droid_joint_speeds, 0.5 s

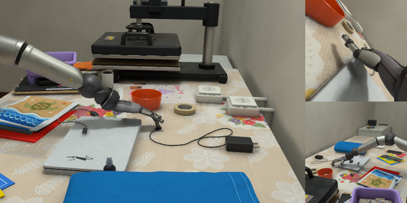R joints 133 59 -2 60 -43 -10 4, 541 -612 -2, 21 -13 -97, 83 -50 25, 49, tips 87 48 61, 22 116 87, 2 103 102, -14 118 85. Torso joints 577. Camera 5 -1340 430, 59 73 -35, 78 -63 2

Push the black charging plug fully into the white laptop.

[0.06, -0.12, -0.08, 0.19, 0.01, 0.10, 0.05, 0.40, 0.000, 0.000, 0.000, 0.000, 0.000, 0.000, 0.001, 0.008, -0.003, 0.000, 0.000, 0.000, 0.000]
